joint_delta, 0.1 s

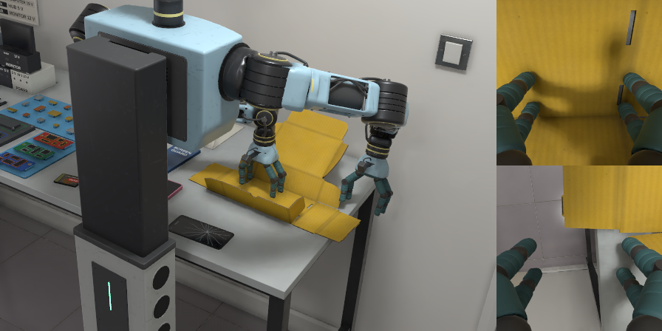R joints 74 44 -109 67 -82 72 112, 457 -325 33, -28 1 -96, 1 100 0, 86, tips 19 -51 131, 19 51 131, -19 51 131, -19 -51 131. L joints 35 2 -68 77 -147 90 150, 390 -44 16, 0 0 -100, 4 100 0, 89, tips 19 53 131, 19 -53 131, -19 -53 131, -19 53 131. Torso joints 791. Base. Camera -971 -872 986, 73 47 -50, 56 -83 5

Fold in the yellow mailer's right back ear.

R510512495564494513550501t500500500i500500500m500500500r500500500 L497498495488494489500503t500500499i500498500m500500500r500500500 B500500500
